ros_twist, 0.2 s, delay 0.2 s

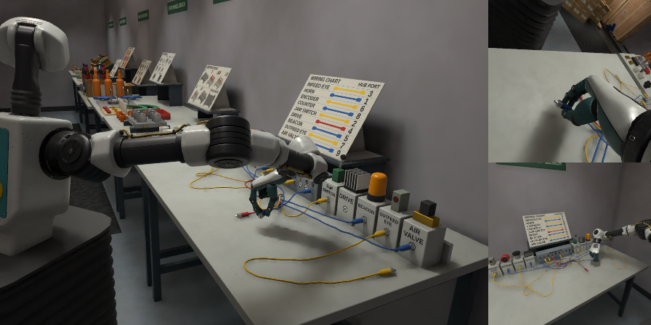R 408 -494 63, 1 1 -100, 5 100 1, 9, tips 15 32 125, 24 56 125, 7 57 125, -10 41 57, -21 41 52. Base. Camera -559 -830 522, 88 37 -29, 39 -92 3

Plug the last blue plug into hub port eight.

twist: {linear: {x: -0.001, y: 0.001, z: 0.003}, angular: {x: 0.01, y: 0.00, z: 1.24}}
gripper: {position: 0.000}
thumb: {thumb_x: 0.000, thumb_y: 0.000, thumb_z: 0.000}
index: {index_x: 0.000, index_y: 0.000, index_z: 0.000}
middle: {middle_x: 0.000, middle_y: 0.000, middle_z: 0.000}
ring: {ring_x: -0.001, ring_y: 0.006, ring_z: -0.003}
little: {little_x: -0.002, little_y: 0.005, little_z: -0.003}
cmd_vel: {linear: {x: 0.000, y: 0.000}, angular: {z: 0.00}}
